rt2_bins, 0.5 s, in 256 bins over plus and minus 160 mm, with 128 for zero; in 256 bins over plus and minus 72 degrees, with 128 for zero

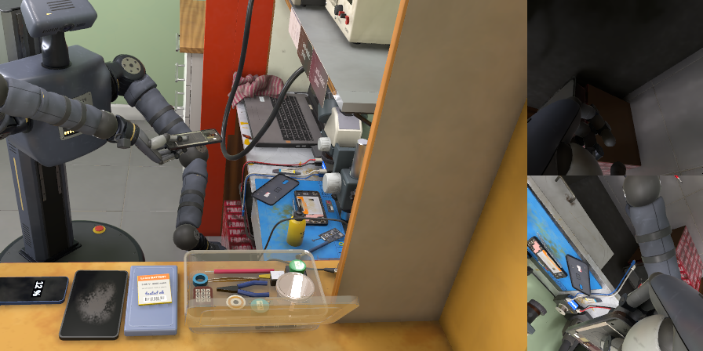R 458 98 932, 44 89 15, 18 8 -98, 1, tips 15 37 124, 21 53 125, 4 53 126, -11 51 120, -27 49 109. L 564 136 494, -18 10 -98, -48 -88 0, 10, tips 18 -29 106, 18 -64 108, 6 -44 74, -10 -41 66, -21 -39 59. Camera 1371 -853 1711, -47 69 -55, 78 61 10

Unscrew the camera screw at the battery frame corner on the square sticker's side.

0 128 129 93 128 128 128 255 128 128 128 128 128 128 128 128 128 128 128 128 128 128 128 128 128 93 128 128 128 230 128 128 128 128 128 128 128 128 128 128 128 128 128 128 128
